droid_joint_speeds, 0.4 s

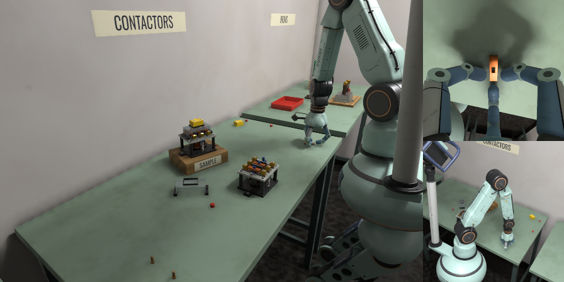R joints 34 23 141 23 10 44, 235 -175 7, 0 0 -100, -19 -98 0, 24, tips 0 -20 133, 17 10 132, -17 10 133. Torso joints 286. Base. Camera -38 963 512, 54 -74 -41, -81 -58 -3

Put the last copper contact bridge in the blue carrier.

[-0.01, 0.07, -0.01, 0.17, -0.06, -0.16, 0.83, 0.000, 0.000, 0.000, 0.000, 0.000, 0.000, 0.000, 0.000, 0.000, 0.000, 0.000, 0.000, 0.000]
